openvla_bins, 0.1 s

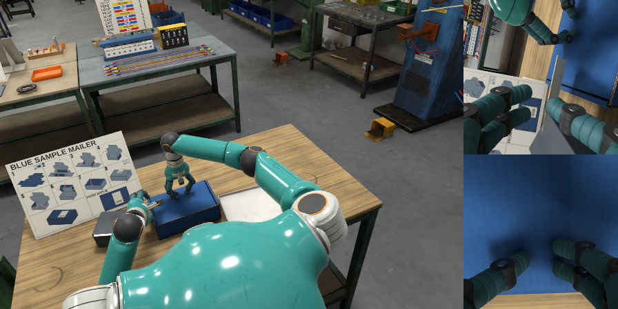R -192 147 1212, 5 80 60, -92 28 -29, 20, tips 0 -19 144, 12 19 146, -12 18 145. L -280 160 1038, -7 -11 99, 43 89 13, 13, tips 0 14 143, 12 -16 146, -12 -16 146. Base. Camera 1739, -7 -80 -59

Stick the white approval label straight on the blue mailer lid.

128 128 128 128 128 128 50 128 128 128 128 128 128 128 128 128 127 128 128 128 128 128 31 128 129 128 128 128 128 128 128 128 128 128 128
